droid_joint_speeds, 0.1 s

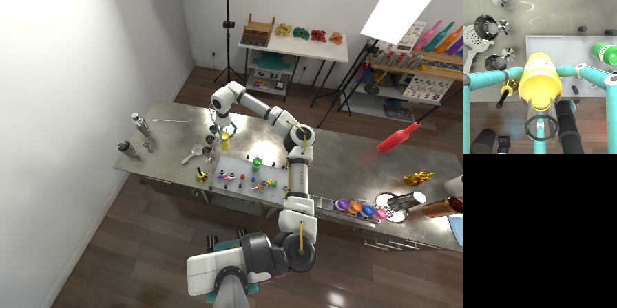R joints 97 26 -90 68 -85 95 8, 621 -79 308, 0 0 -100, -82 -57 0, 50, tips 0 -31 199, 28 16 199, -27 16 199. Torso joints 535. Base. Camera 45 -18 1143, 49 -8 -87, -17 -98 0

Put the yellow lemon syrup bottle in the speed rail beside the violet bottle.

[0.18, 0.37, -0.01, 0.44, 0.14, 0.11, 0.08, 0.80, 0.000, 0.000, 0.000, 0.000, 0.000, 0.000, 0.000, 0.000, 0.000, -0.004, 0.000, 0.000, 0.00]
